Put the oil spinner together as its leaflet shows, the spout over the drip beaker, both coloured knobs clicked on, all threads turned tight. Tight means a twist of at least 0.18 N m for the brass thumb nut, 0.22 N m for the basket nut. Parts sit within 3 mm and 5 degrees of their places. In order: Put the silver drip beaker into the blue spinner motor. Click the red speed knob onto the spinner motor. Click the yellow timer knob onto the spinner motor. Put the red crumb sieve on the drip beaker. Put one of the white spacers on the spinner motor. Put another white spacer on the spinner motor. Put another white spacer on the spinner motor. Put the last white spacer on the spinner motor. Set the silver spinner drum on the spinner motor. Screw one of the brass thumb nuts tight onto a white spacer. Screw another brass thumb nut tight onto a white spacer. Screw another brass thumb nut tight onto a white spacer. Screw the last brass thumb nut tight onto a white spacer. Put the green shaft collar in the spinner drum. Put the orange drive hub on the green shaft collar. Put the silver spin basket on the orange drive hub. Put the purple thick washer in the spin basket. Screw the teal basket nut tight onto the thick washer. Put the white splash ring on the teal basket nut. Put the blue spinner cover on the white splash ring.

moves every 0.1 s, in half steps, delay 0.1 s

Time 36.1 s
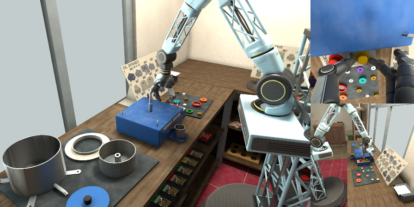C528 R510670573498600502423497563036t500469675i530601674m500529677r470600673e560506527

Ri500516489r500518488
Ri500511491
Ri500508494r500509493
R500496500t500498500i500505496m500502500
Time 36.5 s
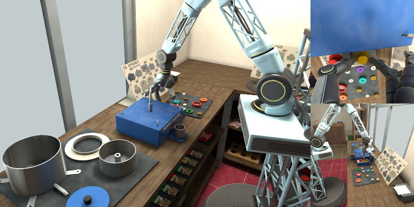C528 R510670573498600502423497563037t500469676i530621660m500529678r470621660e560506527

R500476500t500494500m500506500r500502498
R500454500t500491500m500509500
R503450501t500489500i500501499m500511500r500501499
R508464503500498500500t500489500m500510500r500503497
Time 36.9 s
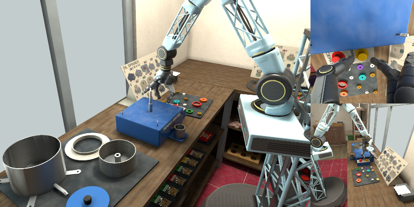C528 R510664573497600502423496563050t500463676i530623658m500536678r470622659e563503525

R524482511499494498500m500507500
R546494522499488498500
R573506534500482500500
R595516545500478500500
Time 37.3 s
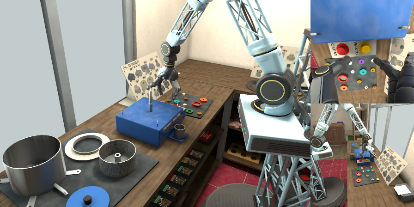C528 R517660577498600502419497558066t500454676i530623658m500544678r470622659e568500525

R605526549499476498500
R606534551499474498500
R605540549499474498500
R605542549500474500500
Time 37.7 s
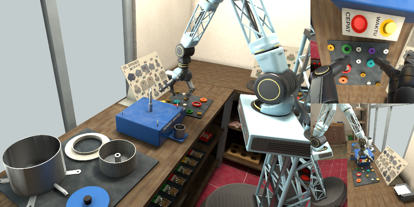C528 R539666587498600501409498542067t500454676i530623658m500544678r470622659e578499535

R602540546500476500500
R595536545501476497500
R576528535501482497500
R553520523500488500500
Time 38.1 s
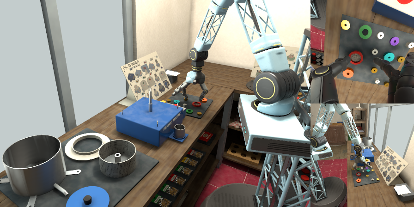C528 R561675597498600500403498523067t500454676i530623658m500544678r470622659e590503550

R529508512500494500500
hold
R497500499
hold
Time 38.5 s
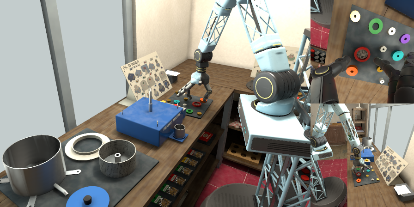C528 R565676599498600500402498520067t500454676i530623658m500544678r470622659e592504552

R500504500m500499500r500502498
R499520498t500503500i500501499m500495499
R499538498t500501500m500499500
R498542501i500502498r500504496
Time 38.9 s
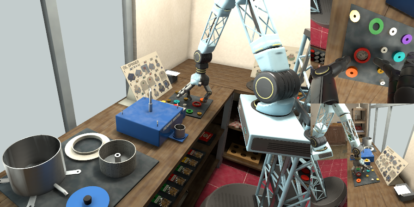C528 R565681599498600500402498521063t500455676i530623659m500541678r470621660e590507555

R500534500t500501500i500502498m500499500r500503497
R500520500t500505500m500495500
R500512500t500508500m500491500
R500504500t500511500m500495500r500504496
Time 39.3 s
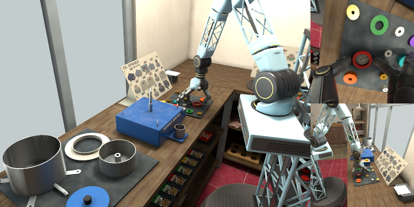C528 R564686599498600500402498521060t500457676i530622659m500540678r470621661e589510559

Rt500505500m500495500
Rt500501500r500504496
Rt500503499i500501499m500489498r500502498
Rt500507498i500496503m500484496r500498502
Rt500509498i500492506m500484496r500495504
